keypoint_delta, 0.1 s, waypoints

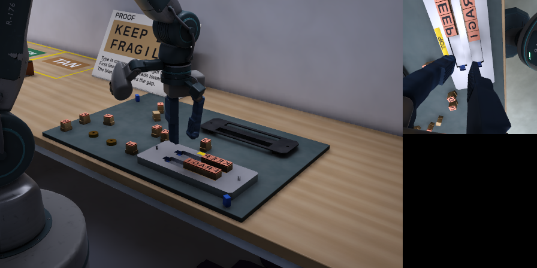R -50 439 953, 0 100 -1, -92 -1 -40, 28. Base. Camera 523, 1 41 91, 100 -1 0

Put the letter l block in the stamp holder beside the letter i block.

R471501516502500489495500513 B501499500
